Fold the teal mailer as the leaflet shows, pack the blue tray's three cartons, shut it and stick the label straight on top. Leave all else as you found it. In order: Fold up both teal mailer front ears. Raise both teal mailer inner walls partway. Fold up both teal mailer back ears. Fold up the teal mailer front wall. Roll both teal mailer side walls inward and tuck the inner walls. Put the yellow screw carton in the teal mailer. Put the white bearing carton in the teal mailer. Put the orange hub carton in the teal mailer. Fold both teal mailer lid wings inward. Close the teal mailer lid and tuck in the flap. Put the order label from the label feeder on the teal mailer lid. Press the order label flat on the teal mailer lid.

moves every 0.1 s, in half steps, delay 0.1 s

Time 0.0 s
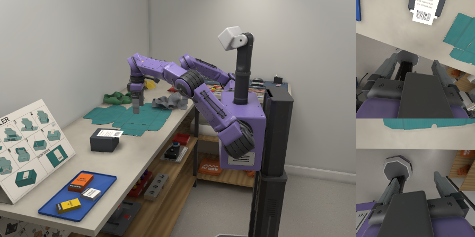C521 R512651703500600500509500600094e580632737 L454637630500600500509500600094e512588569

hold
R500496500 L500496500
R500486500e500486500 L500486500e500486500
R500472500e500472500 L500472500e500470500
R501456498e500454500 L501456498e500454500
R501442498e496450500 L501444498e500450500
R501434498e493446501 L501434498e501448503
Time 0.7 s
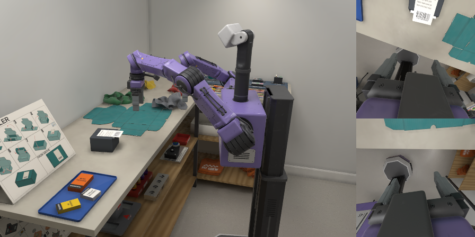C521 R512645703500600500509500600094e579626737 L454632630500600500509500600094e512582569

R500438500e496448500 L500438500e499448502
R500444500e497446501 L500442500e499448502
R500448500e500448500 L500448500e500448500
R500448500e500448500 L500448500e500448500
R500450500e500448500 L500450500e500448500
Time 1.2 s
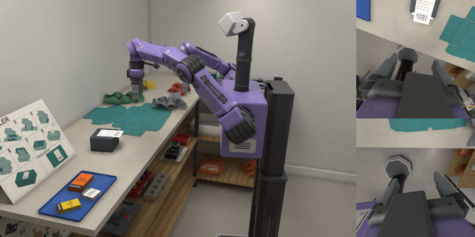C521 R512632703500600500509500600094e579614737 L454618630500600500509500600094e512570569

R500448500e500448500 L500450500e500448500
R500448500e500448500 L500450500e500448500
R501448498e500448500 L500448500e500448500
R501450498e500448500 L501448498e500448500
R501452498e503448499 L501452498e501448498
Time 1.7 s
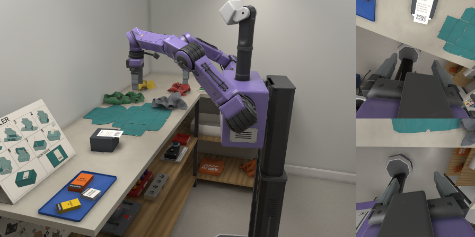C521 R512622703500600500509500600094e579605737 L454608630500600500509500600094e512561569

R500462500e507450499 L501462498e499450497
R500476500e507464499 L500476500e499464497
R500490500
hold
hold
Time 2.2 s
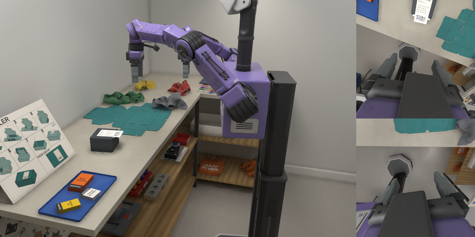C521 R512615703500600500509500600094e580596737 L455601630500600500509500600094e512552569

hold
hold
hold
Le492502493
Le486508488
hold
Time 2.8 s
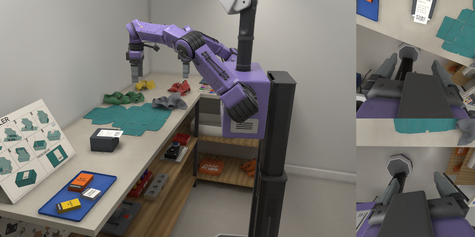C521 R512615703500600500509500600094e580596737 L454601630500600500509500600094e511552568

Le489508491
hold
hold
hold
hold
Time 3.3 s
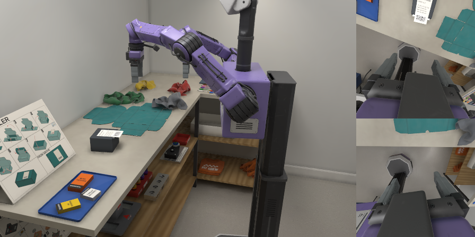C521 R512615703500600500509500600094e580596737 L454601630500600500509500600094e509553566

B500500495
B500500487
B500500476
B500500467
R503500503 L503500503 B500500458
B500500449
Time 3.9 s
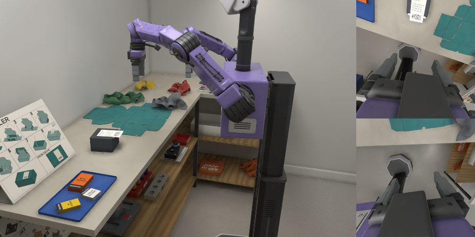C521 R518614706500600500515500599094e587596737 L456601637500600500515500599094e507553570

L501500503 B500500441
B500500433
B500500427
R502498501 B500500422
L502498501 B500500418
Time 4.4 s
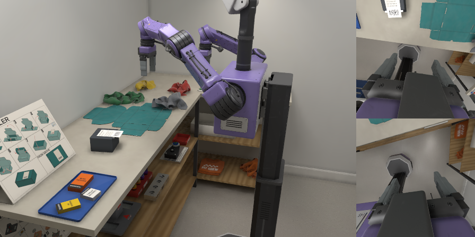C521 R544615719500600500538500593094e623596730 L468601666500600500538500593094e502553591

R503498499 B500500415
B500500412
B500500411
B500500411
B500500413
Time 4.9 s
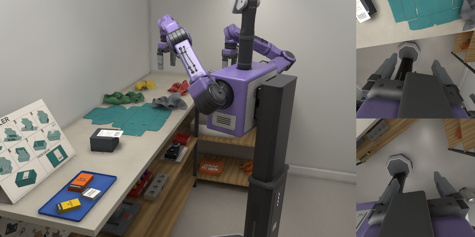C521 R581614724500600500563500577094e659596712 L492601697500600500563500577094e502553616

B500500415
B500500419
B500500423
B500500429
B500500435
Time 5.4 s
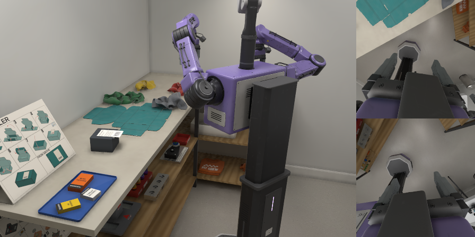C521 R615614720500600500583500556094e686596686 L522601718500600500583500556094e509553637

R498500499 B500500443
L496500498 B500500451
B500500460
B500500469
R497500501 B500500479
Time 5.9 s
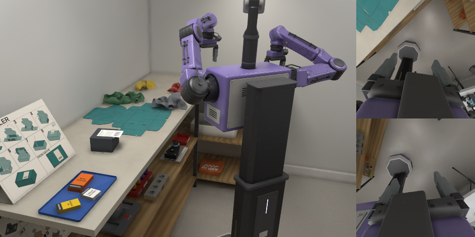C521 R635614712500600500591500542094e697596670 L542601726500600500591500542094e515553647

B500500489
R496500500 L496500498 B504500497
B514500500
B528500500
B542500499
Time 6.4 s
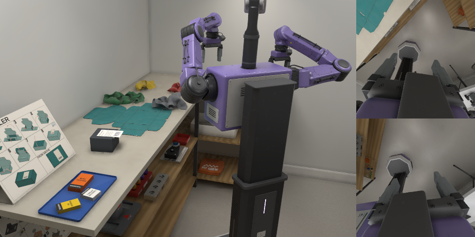C521 R638614712500600501593500538094e698596670 L546600729500600501592500538094e514553654

B553500498
B562500498
B566500497
B567500497
B564500497
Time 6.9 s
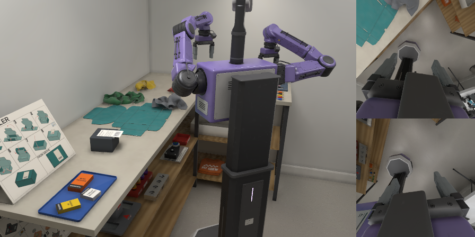C521 R627615739500600500593500537094e687596697 L535601757500600500593500537094e503553682

R501498498 B558500498
B549500498
B537500498
B523500499
B509500501
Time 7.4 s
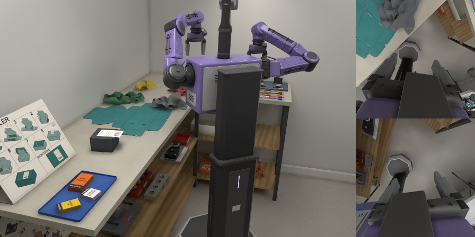C521 R618615763500600499593500537094e679596718 L527601782500600499593500537094e495553704

B501500508
B499500520
R499498497 B500500535
L492502503 B500500548
R493502508 B500500559
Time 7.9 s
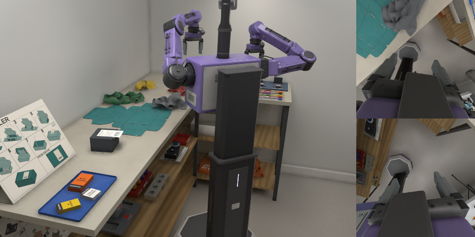C521 R612614766500600500591500542094e673596728 L520600778500600500591500542094e491553699

R495500502 B500500568
B500500574
R500498496 L500498496 B500500579
B500500582
B500500584
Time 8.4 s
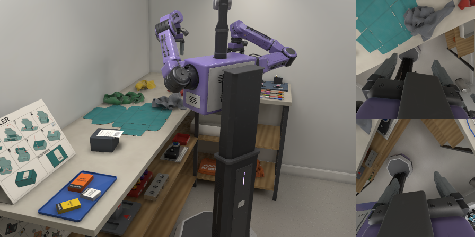C521 R582614776500600500577500563094e651596755 L490601765500600500577500563094e482553679

B500500583
B500500579
B500500573
B500500564
B500500555
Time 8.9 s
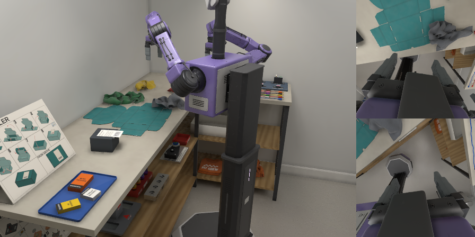C521 R548614778500600500557500582094e622596776 L462601742500600500557500582094e479553658

B500500544
R502500501 B500500532
L504500502 B500500518
R504500500
L505498504
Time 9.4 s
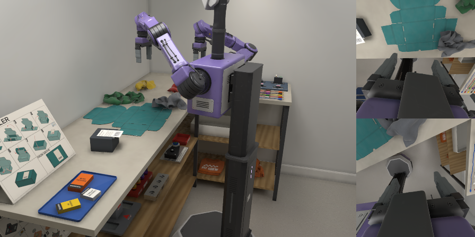C521 R534614775500600500547500588094e609596781 L453601730500600500547500588094e479553650

R504500502
hold
hold
hold
hold
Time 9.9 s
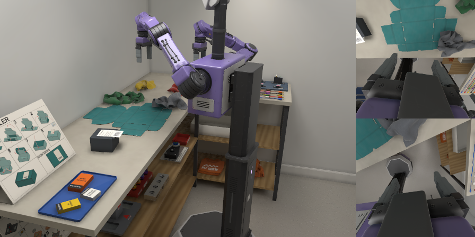C521 R534614776500600500547500588094e610596781 L453601730500600500547500588094e479553651

hold
hold
L498508499
L493526495496498498500e485512500
L486558492493494497500e470526501
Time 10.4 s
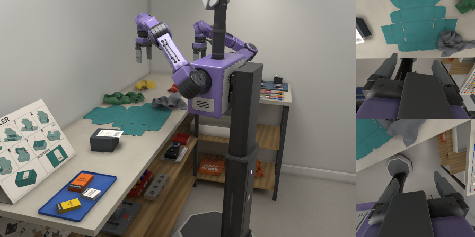C521 R535614776500600500547500588094e610596781 L453602730500600499547500588094e479554651

L481592488489492495500e450544501
L478624485486490497500e436560498
L480646481486490497500e425580493
L484660481489488500500e420596489
L490664481494488500500e423610483
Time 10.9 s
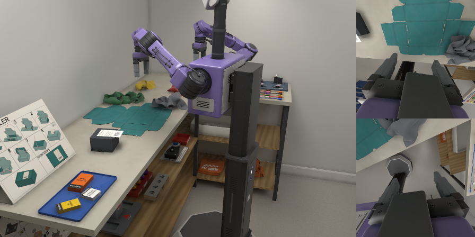C521 R534614776500600500547500588094e610596781 L449629727503599490540508591094e465568650

L499660482499486502500e427618477
L502652486505486504500e437624470
L505636489508484506500e449622466
L503616493513484505500e461612464
L504594495513484505500e471596464
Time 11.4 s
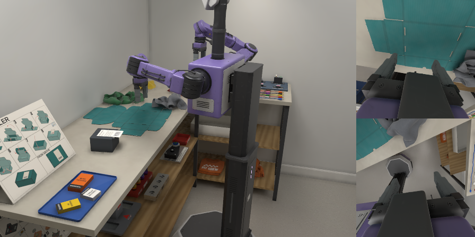C521 R534614776500600500547500588094e610596781 L449662724502600493529506595094e452594645

L502572494513486505500e481578466
L502550496509490504500e490560477
L499526497506494502500
hold
L500502500
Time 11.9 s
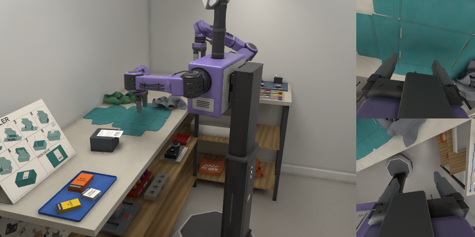C521 R534614776500600500547500588094e610595781 L449672723500600500522500598094e449606640

hold
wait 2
R494502500500496500500
R485508500497488501500
R471516501496478500500
R455524503491468501500
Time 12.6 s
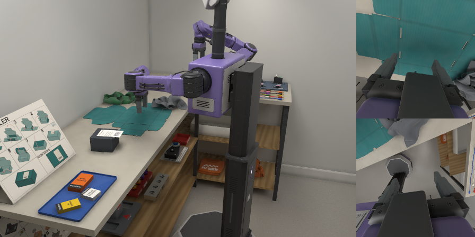C521 R532616776500600499541501591094e608596782 L449672723500600500522500598094e449606640

R440534504490458503500
R426544500490448504500
R415554497490440504500
R403564493491432505500
R394574489491426505500
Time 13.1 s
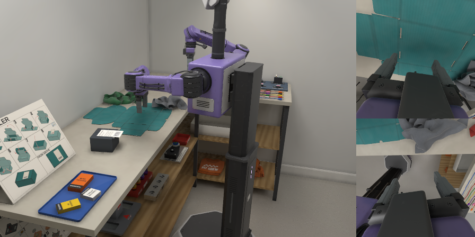C521 R516626776500600491503509600094e594599788 L449672723500600500522500598094e449606640

R390584483494422508500e405528522
R388590478496418509500e401524516
R392596473500416511500e404522508
R395596470504414510500e406524503
R403598469507416509500e406524496
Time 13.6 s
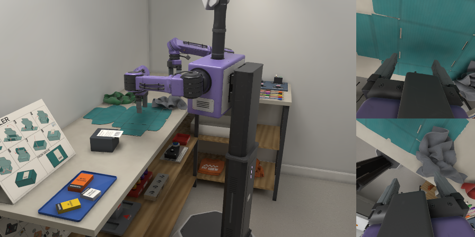C521 R492646771502599488444511582094e573605791 L449672723500600500522500598094e449606640

R410594467509418510500e411516492
R420588467510424508500e425518489
R432576470511430509500e430512486
R444566473510440506500e445516486
R457554478510450506500e453510487
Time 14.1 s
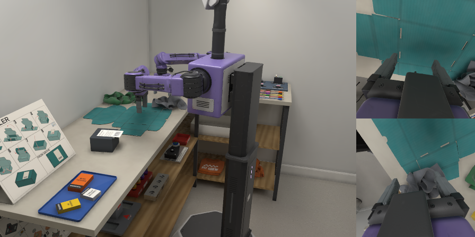C521 R475665764502600496408503539094e555609789 L449673723500600500522500598094e449607640

R468538483507464505500
R480522490505478504500
R491508496
R498502499
hold
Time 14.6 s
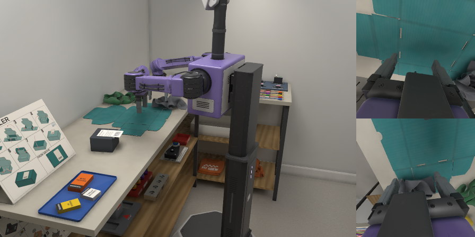C521 R471670762500600500402500522094e551610787 L449672723500600500522500598094e449607640

R500500500500500500500
hold
R500508500500498500468 L500508500500500500490
R500548504 L502544501
R501590509 L501584503502498501500
R501604509 L501600503e511554509
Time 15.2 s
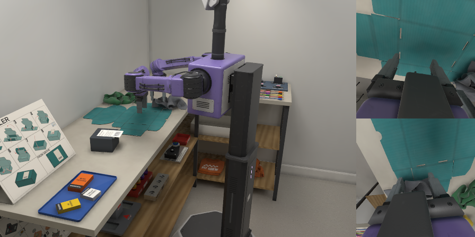C521 R471674763500600500402500522062e550613787 L449676723500600500522500598084e450609641

R500582506e495534491 L499586502
R499546502502498501500e502526494 L500552500
Re499512497
L501508498500500500500
hold
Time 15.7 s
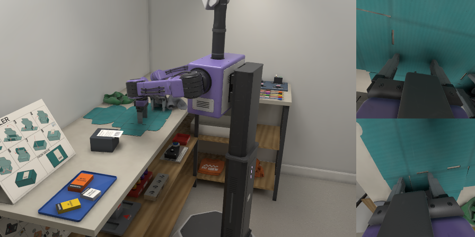C521 R471688764500600501402500521062e550617786 L449689724499600500521500598084e451616642

hold
hold
hold
R500500504 L499508487
R500500511 L500508474
R502500516 L498508458
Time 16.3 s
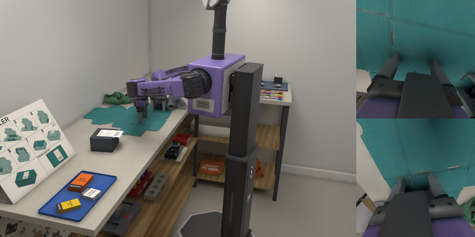C521 R471688764500600501402500521062e550617786 L449689723500600500521500598083e450615640

R503500519 L496508446
R504500521 L493508439
R504500523 L493508437e479500440
R504502523 L495508439e482500439
R504502523 L496508440e485502442
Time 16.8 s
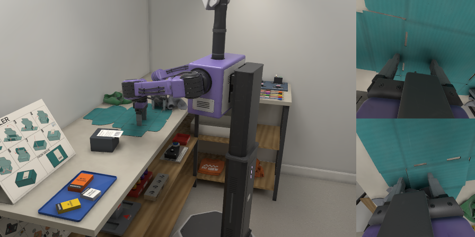C521 R472687768500600500402500520062e552617787 L449689712500600500521500598083e446614629

R503502519 L494508446e488500450
R503502514 L495508455
L497508471
R500502504
hold
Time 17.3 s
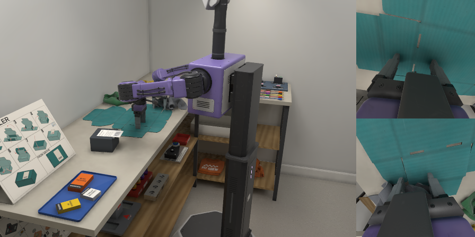C521 R473688771500600500402500520062e553616787 L448689704500600500521500598083e444613622

hold
R500498500
R500494500500502500490
R498494499500502500490
R498496499500500500490
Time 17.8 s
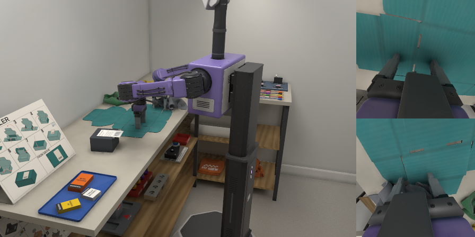C521 R473687772500600500402500521052e554616787 L448689704500600500521500598083e444613622

R498500499500500500490 L498508495
R498500499500500500490
R498500499500500500497
hold
hold
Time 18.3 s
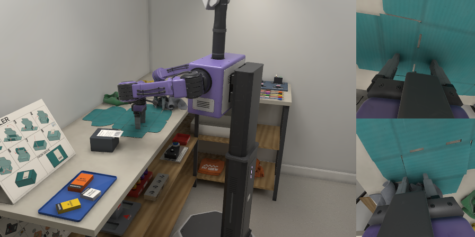C521 R473686772500600500402499521039e554616787 L448689703500600500521500598084e444613622

R497502501500500500490
R497500501500500500490
R497500501500500500490
R498500499500500500490
R500502500501500498494
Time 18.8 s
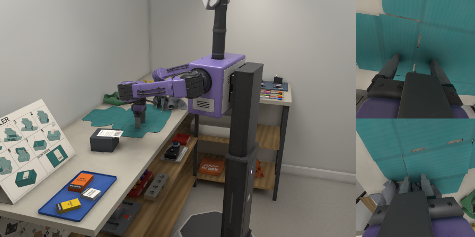C521 R472686772499600500402499521020e553616787 L448689703500600500521500598084e444613622

hold
hold
hold
R499498502500500500492
R501484507500500500492e506498502
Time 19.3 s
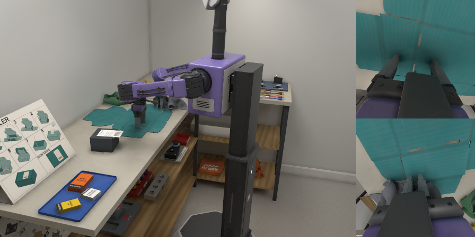C521 R473686772500600501402500521011e553616787 L448689703500600500521500598084e444613622

R501472513500500500494e509496504
R500474515500500500494
R501486509498500499495
R499496502
hold
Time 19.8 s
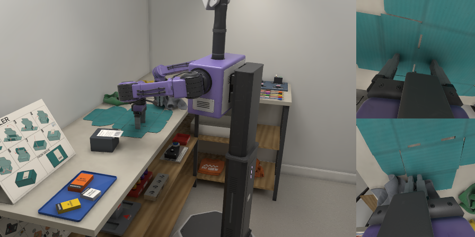C521 R473682774500600500402500520010e555615788 L448689703500600500521500598084e444613622

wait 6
R496502498
hold
hold
hold
hold
R498498504 L495508485
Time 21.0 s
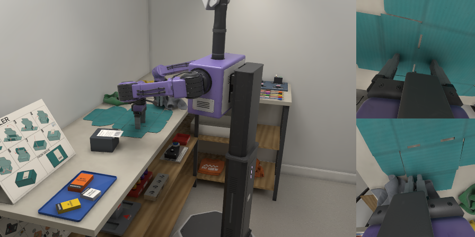C521 R473682773500600500402500520010e554615788 L448689703500600500521500598084e444613622

R500498506 L494508472
R501496509 L490510455
R501496507502502501500 L490510444
R501496507 L488512439e496504440
R501496509 L490512440e499506445
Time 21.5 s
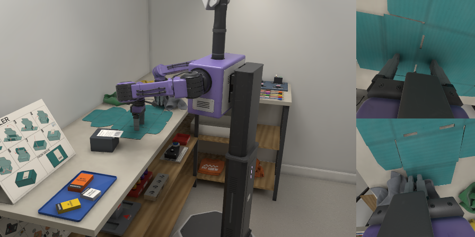C521 R473682775500600500402500521010e555615788 L447689697500600500521500598083e443612617

R499498508500500500500 L491512447e500506446
R498498506 L492512456
L493512469
hold
R499500502
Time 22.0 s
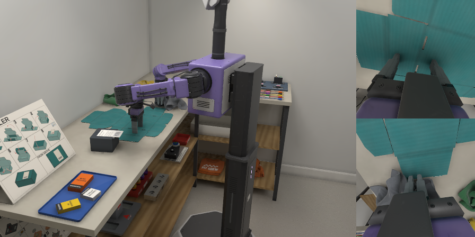C521 R473681776500600500402500521010e555614788 L446689688500600500521500598083e443612607

hold
hold
hold
R499518513 L499496497
R501532524 L501482498
R502532522 L507470494
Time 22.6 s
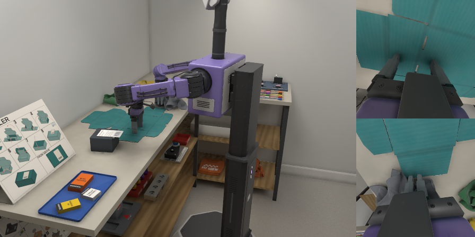C521 R473683778500600500402500521010e556615788 L445689687500600500521500598084e443611607

R502516512500500500510 L517462490503502499497
R503504503500500500505 L531466476e501488466
R500498496500500500523 L541470467504502500494
R492484467 L546478462505502498500
R484470439500502500527e484496496 L541484467505502498496
